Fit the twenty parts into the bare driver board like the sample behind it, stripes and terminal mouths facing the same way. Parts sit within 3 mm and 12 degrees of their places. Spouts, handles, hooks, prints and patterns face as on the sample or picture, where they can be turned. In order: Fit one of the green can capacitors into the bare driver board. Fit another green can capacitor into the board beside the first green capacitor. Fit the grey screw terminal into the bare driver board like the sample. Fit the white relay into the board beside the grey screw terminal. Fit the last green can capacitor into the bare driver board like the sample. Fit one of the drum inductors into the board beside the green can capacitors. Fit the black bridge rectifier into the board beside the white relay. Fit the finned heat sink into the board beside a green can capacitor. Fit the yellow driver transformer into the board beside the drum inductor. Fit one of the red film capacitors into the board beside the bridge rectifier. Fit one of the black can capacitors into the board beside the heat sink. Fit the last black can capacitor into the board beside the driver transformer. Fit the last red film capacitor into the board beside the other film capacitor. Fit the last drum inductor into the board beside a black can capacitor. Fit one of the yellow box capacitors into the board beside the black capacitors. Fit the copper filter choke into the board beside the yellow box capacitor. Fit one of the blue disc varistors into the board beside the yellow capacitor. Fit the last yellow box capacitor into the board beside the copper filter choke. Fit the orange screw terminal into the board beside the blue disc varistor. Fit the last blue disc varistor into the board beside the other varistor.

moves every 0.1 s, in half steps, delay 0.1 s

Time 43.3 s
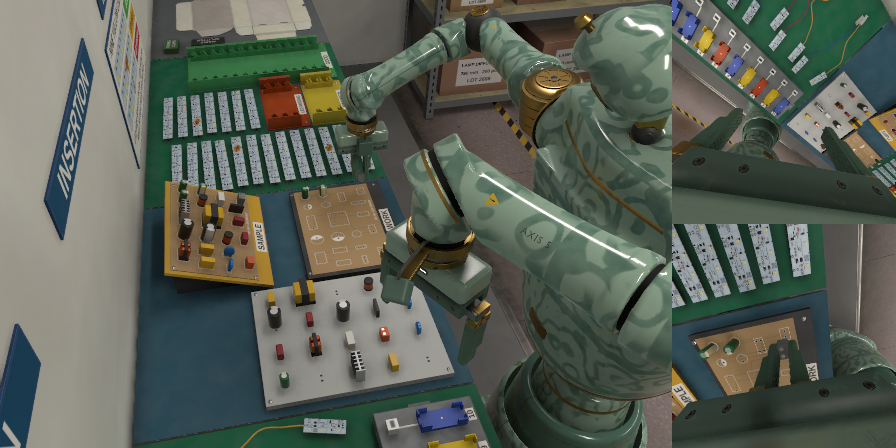C542 R514721531500600500598500520014e577644556 L528646361500600501433499575110e581595312

R500518500
R501508498
R501502498
hold
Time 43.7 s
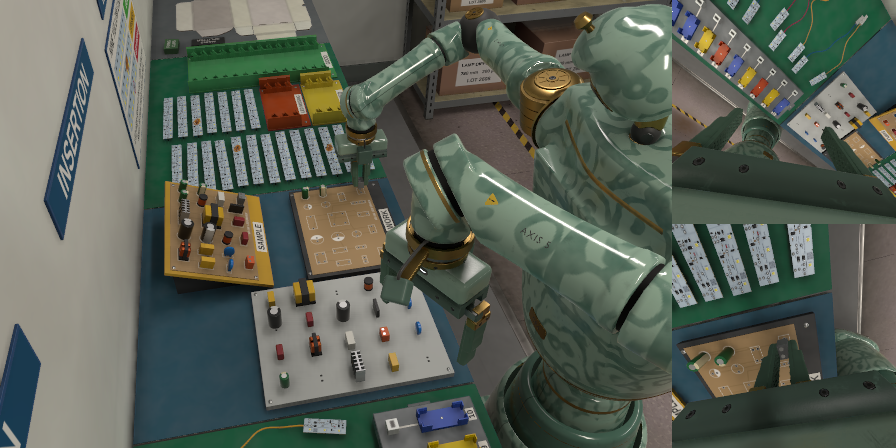C542 R514726532500600501598500520014e576644555 L528646361500600501433499575110e581595312

hold
R501504498
R503510497
R504510499
R500508502
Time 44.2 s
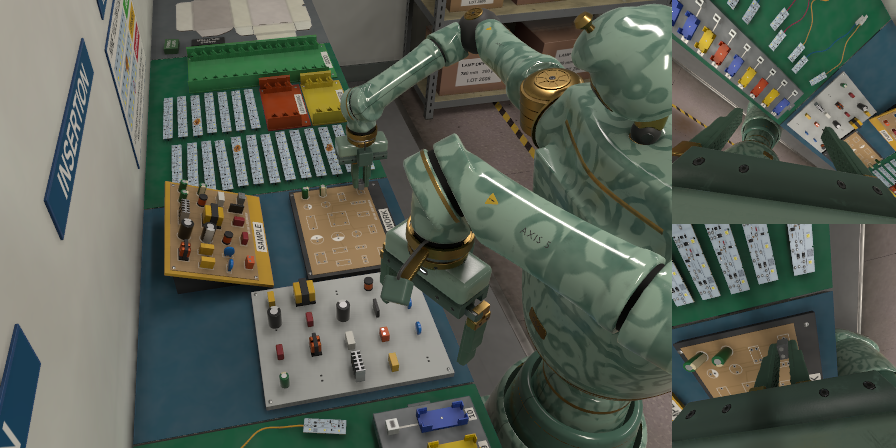C542 R514728531500600501598500520014e575644555 L528646361500600501433499575110e581595312

R500512502
R502514500
R502506500
R502500500
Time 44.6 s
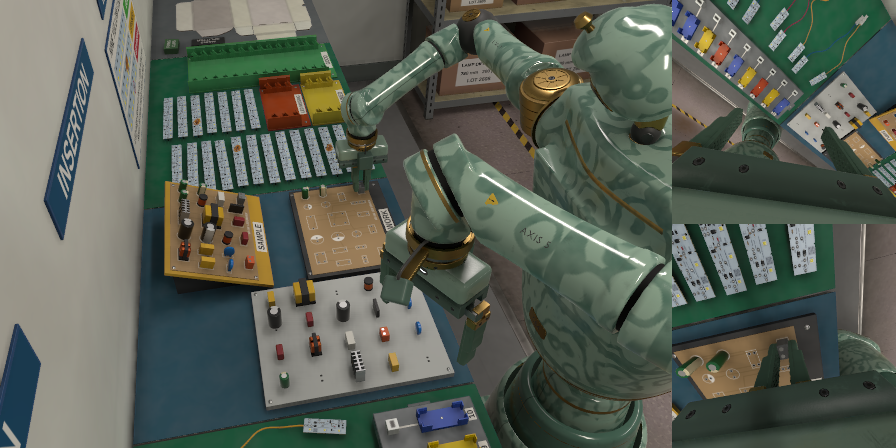C542 R514730531500600501598500520014e575645555 L528646361500600501433499575110e581595312

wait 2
R500498500
hold
R500500500500500500510
R500500500500500500507
hold
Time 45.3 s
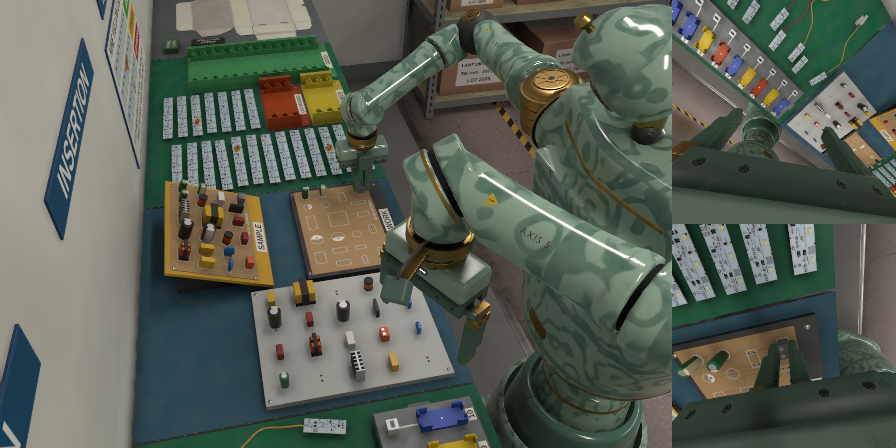C542 R514730531500600501598500520016e575645555 L528646361500600501433499575110e581595312

hold
R502496500
R502490500
R500480500
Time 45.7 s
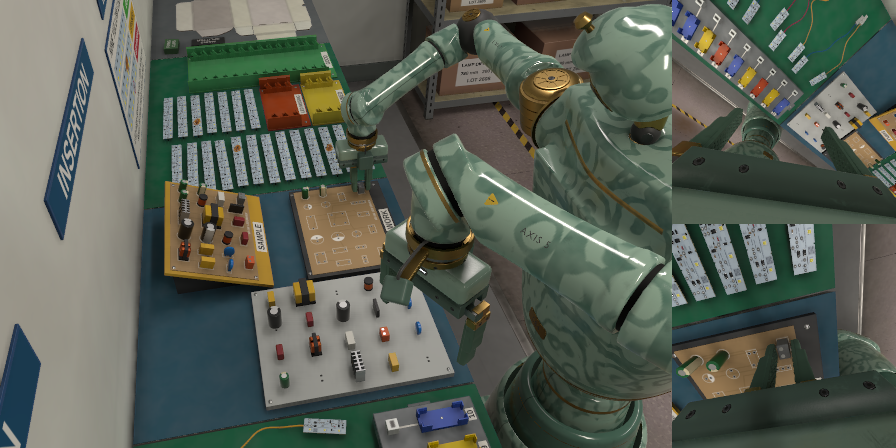C542 R514730531500600501598500520021e575645555 L528646361500600501433499575110e581595312

R500464498
R500450492500498500500
R499448463500488500500
R495456433500474500509
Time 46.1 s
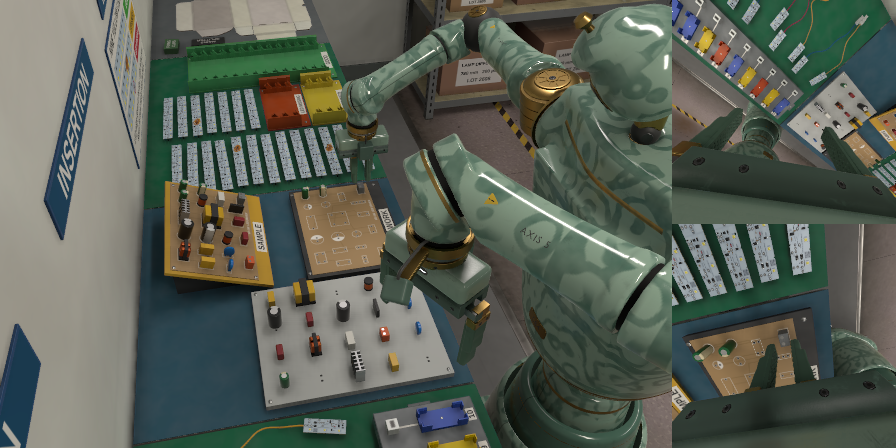C542 R514721530500600501598500522021e577644556 L528646361500600501433499575110e581595312

R494474411500456500500
R494490401500440500500
R494498396498426499500
R495500398498416499500e429502472
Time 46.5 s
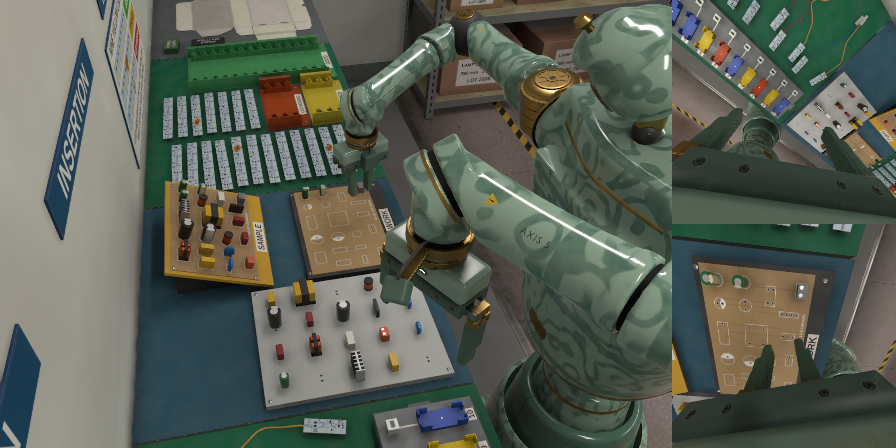C542 R512716510499600501583500556030e569645554 L528647361500600501433499575110e581595312

R495500398500412500500
R493498399500412500500
R495500398498412499500
R495500398498412500500
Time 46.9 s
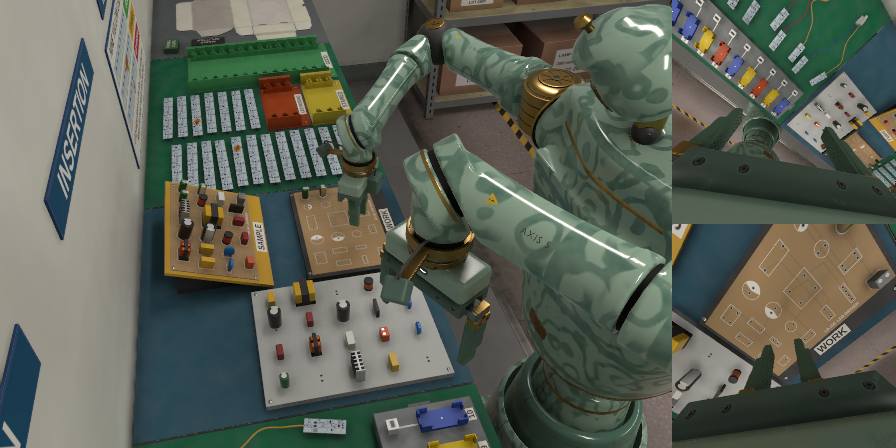C542 R511717487500600501530499595030e553646546 L528646361500600501433499575110e581595312

R495500398498412500500
R494498396498412500500
R493498399498412500500
R495500398500410500500
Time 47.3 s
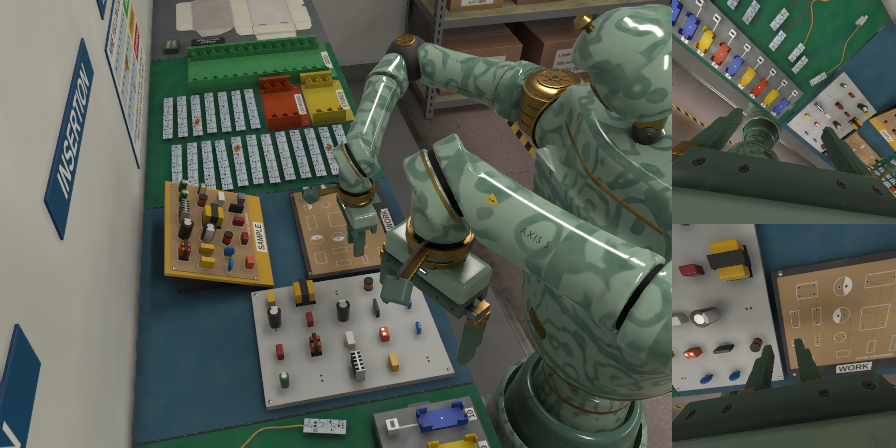C542 R509717465500600500464500593030e537648532 L528646361500600501433499575110e581595312

R494500396500410500500
R493498399498412500500
R493498399498412500500
R496500402499414502500
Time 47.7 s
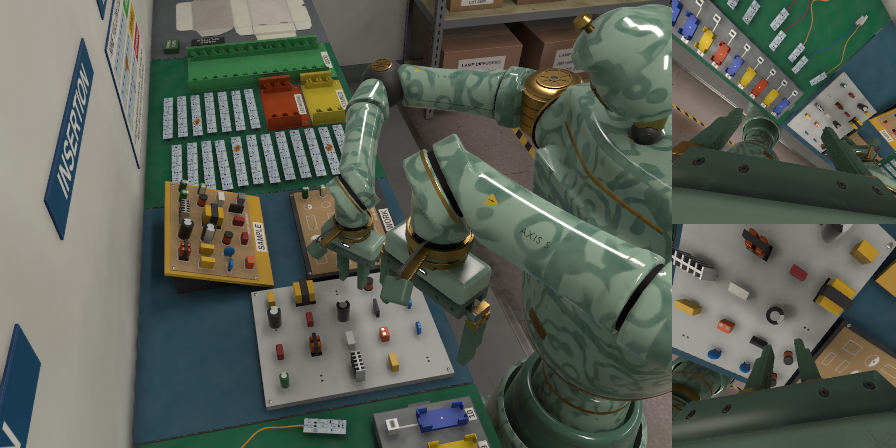C542 R507717442500600501413500550030e524651514 L528647361500600501433499575110e581595312

R494506413499422502500
R495514425498432500500
R497524447498446500500
R498530468499462502500
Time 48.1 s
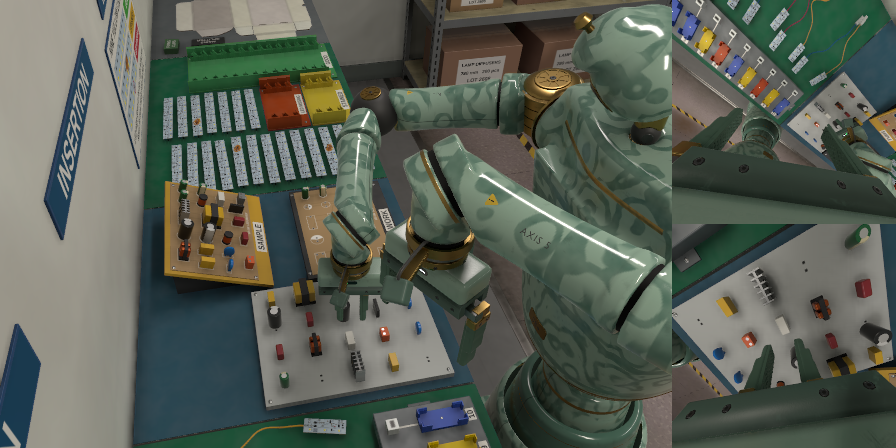C542 R506719424500600501400500496030e519656495 L528647361500600501433499575110e581595312

R499526486499476502500
R499516496498488500500
R500508500
hold
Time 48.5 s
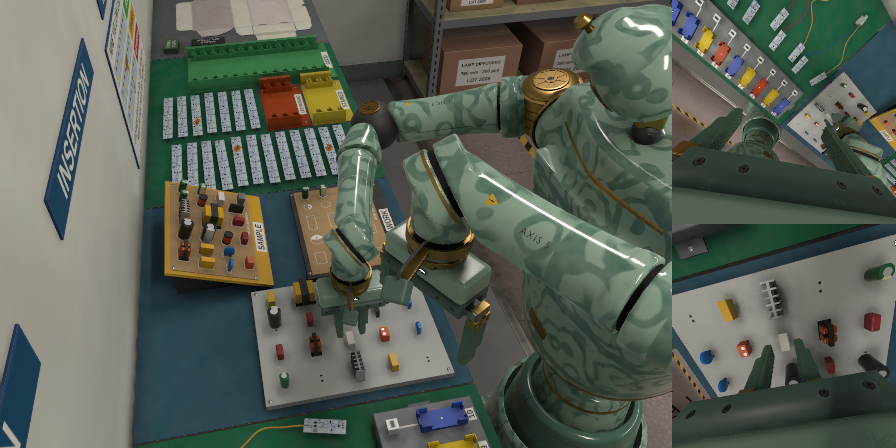C542 R506724421500600500402500480030e519661491 L528646361500600501433499575110e581595312

hold
hold
R500510502500500502500
R500522502
R500526500
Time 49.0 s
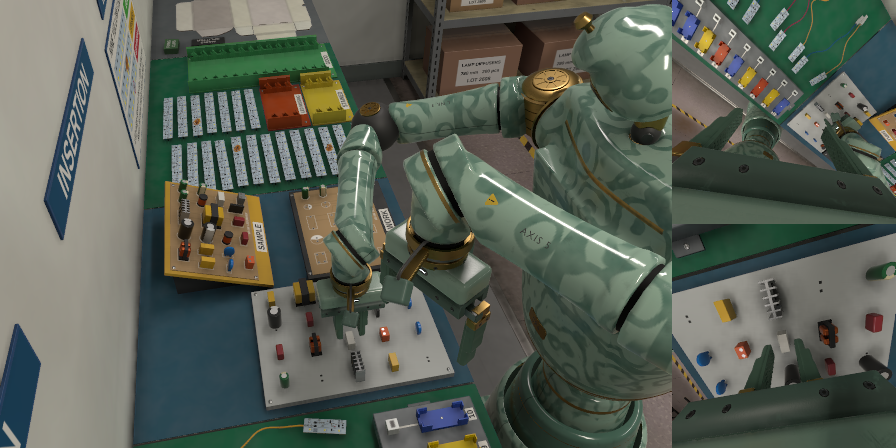C542 R505726421499600500402499480030e519662491 L528646361500600501433499575110e581595312

R500524500
R502516500
R502508500500500500471
hold
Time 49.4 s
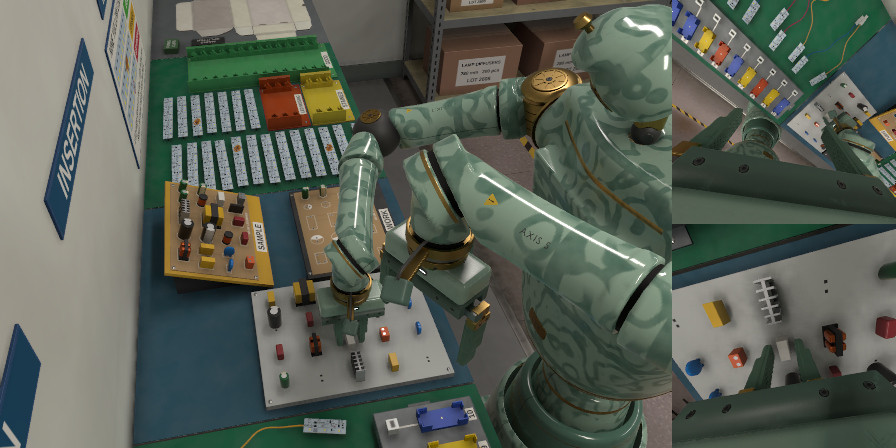C542 R505730421499600500402499480029e520665491 L528647361500600501433499575110e581595312

hold
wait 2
R500492500
R500480502
R500462502
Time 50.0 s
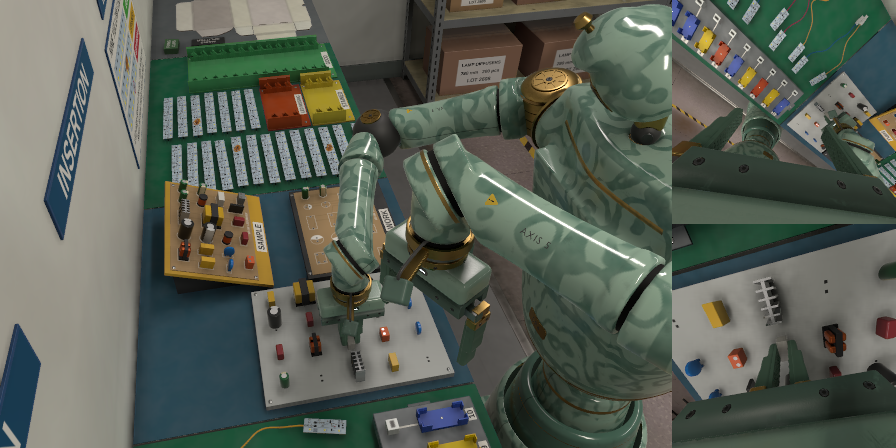C542 R505730421499600500402499480013e520665490 L528647361500600501433499575110e581595312

R501448506
R500440531
R499446560
R496466583
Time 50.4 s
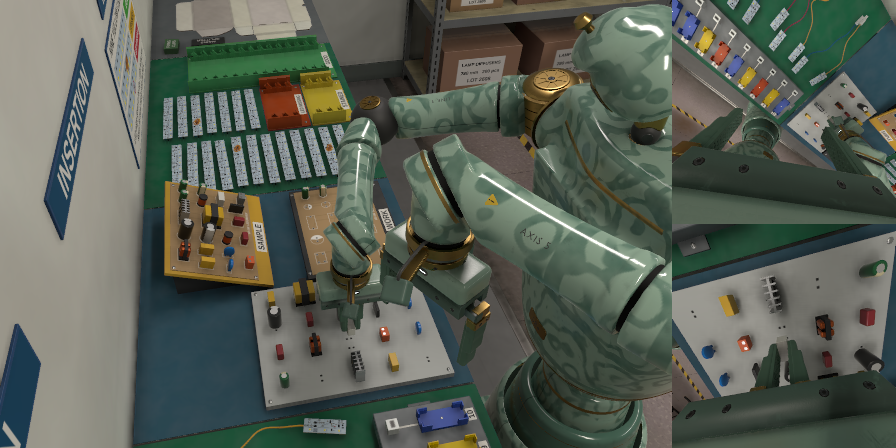C542 R505720424498600500402499480013e519658494 L528647361500600501433499575110e581595312

R498486598
R497496604
R497500604
R497500604
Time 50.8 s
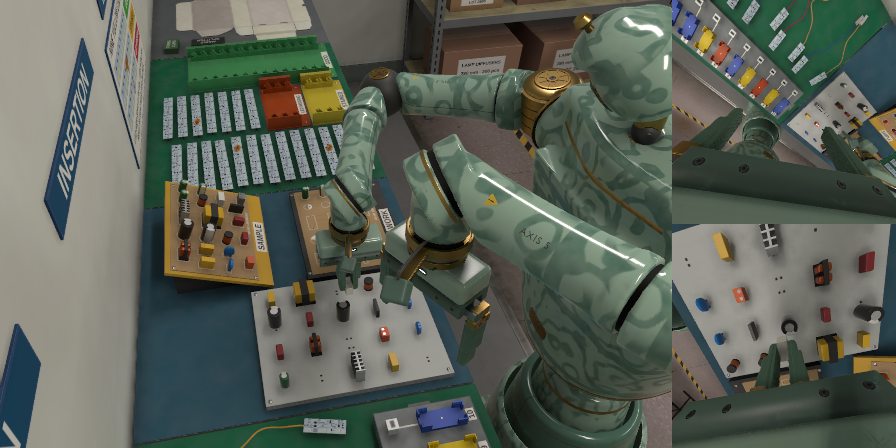C542 R505715444498600500402498480013e524655513 L528647361500600501433499575110e581595312

R497500604
R495500604
R497500602
R497500604
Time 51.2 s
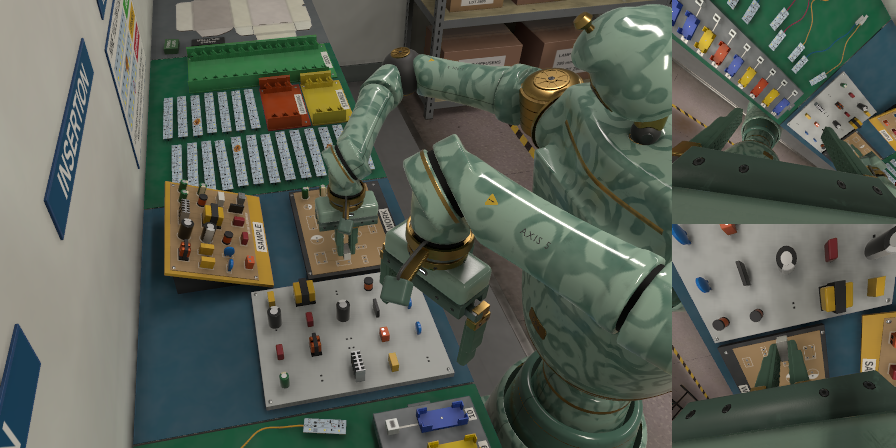C542 R504715467499600500402499480013e536653531 L528647361500600501433499575110e581595312

R497498602
R497498602
R495500602
R495500602
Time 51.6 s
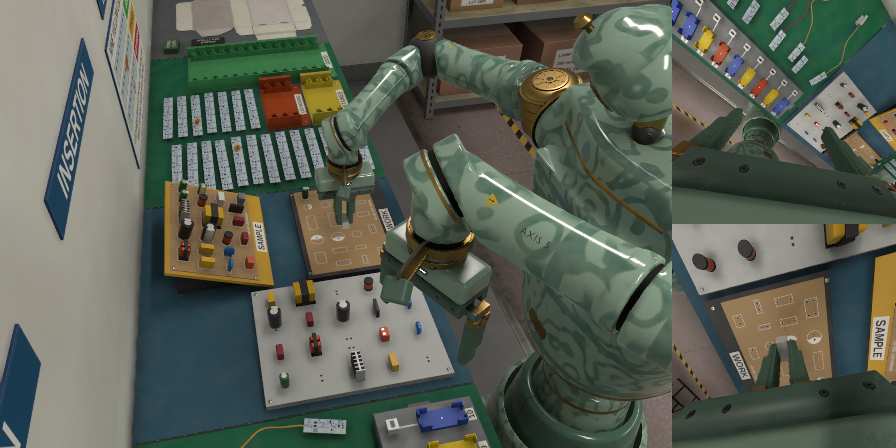C542 R503715489499600500402499480013e550651543 L528646361500600501433499575110e581595312

R497500604
R497500602
R498504598
R496518583
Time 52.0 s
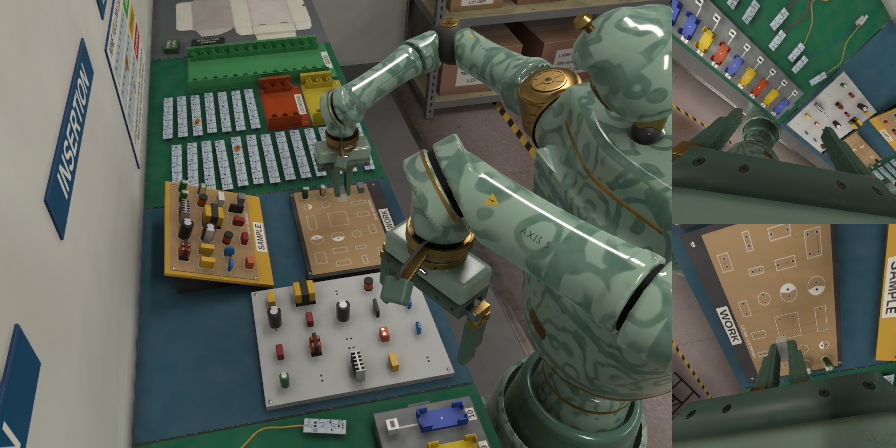C542 R503715512499600500402499480013e562647551 L528646361500600501433499575110e581595312

R498532565
R499540535
R501540510
R502530500
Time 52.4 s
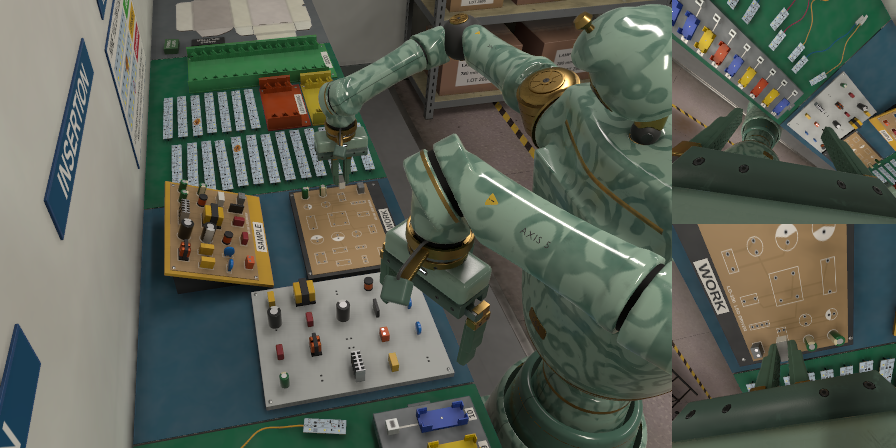C542 R502721526500600500402500480013e566647552 L528646361500600501433499575110e581595312

R502518500
R500508500
hold
hold
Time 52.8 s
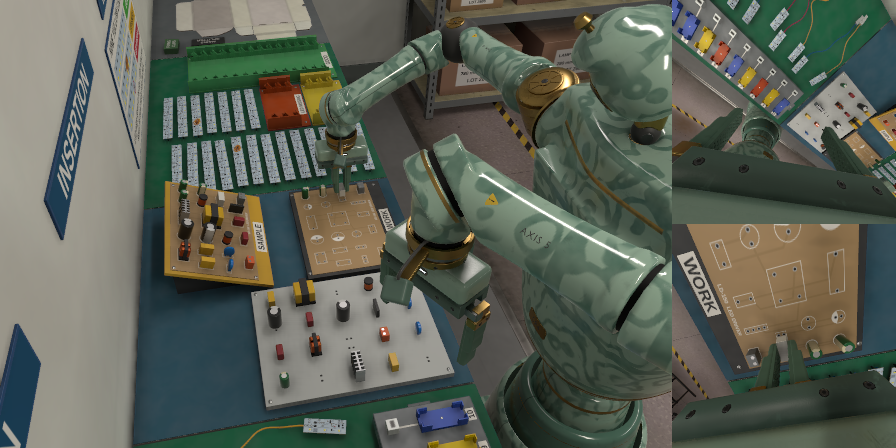C542 R502726526499600500402499480013e565648552 L528646361500600501433499575110e581595312

hold
hold
R504504499
R504508501
R504508499
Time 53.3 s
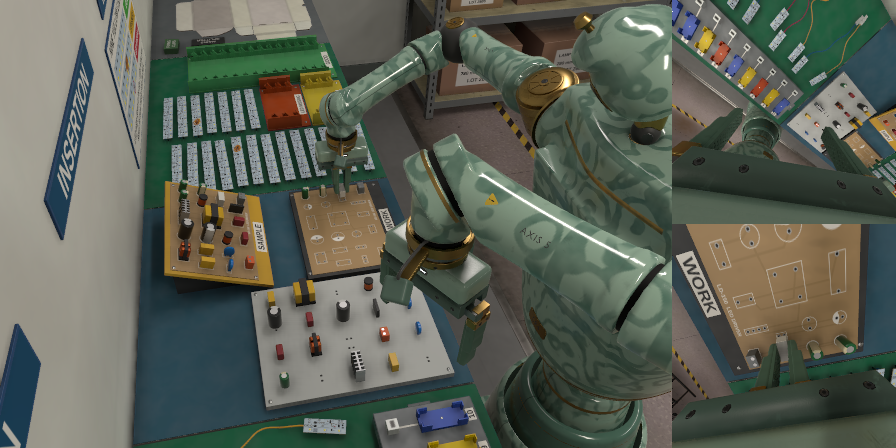C542 R503727526499600500402499480013e565648552 L528646361500600501433499575110e581595312

R501508498
R500512498
R500514500
R502506500
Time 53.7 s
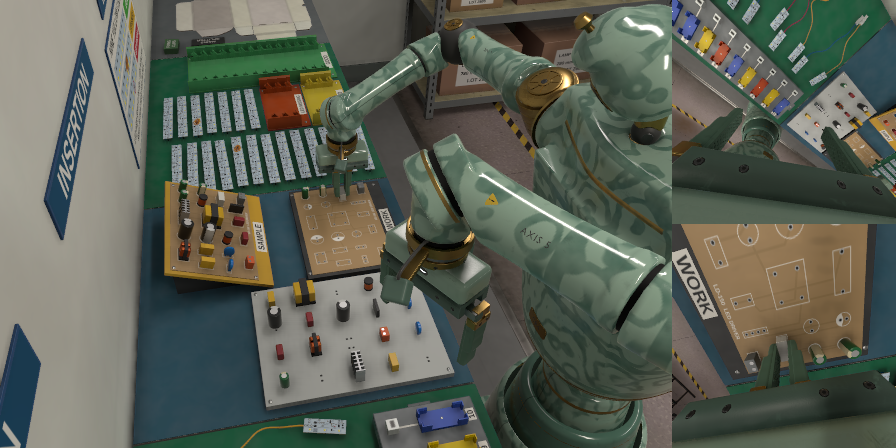C542 R503729526499600501402499480013e565649552 L528646361500600501433499575110e581595312

R502500500
hold
hold
R502500500500500500510
R502500500500500500507
